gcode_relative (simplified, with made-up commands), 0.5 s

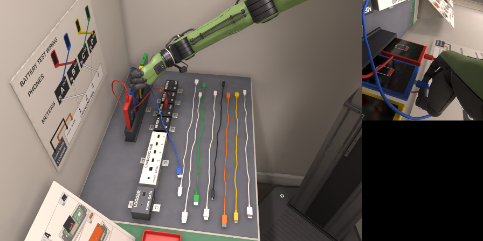R 419 -681 172, 57 -73 -38, 80 60 4, 0, tips 18 36 105, 19 58 107, 6 45 63, -10 43 56. Base. Camera 840 26 824, -47 -50 -73, -73 69 0

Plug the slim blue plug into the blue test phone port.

G91 G1 X-0.5 Y2.5 Z-1.3 A0.3 B0.3 C-0.1 S0.0
M100 (thumb) 1.3 6.4 -3.2
M100 (index) 0.5 -5.9 -4.0
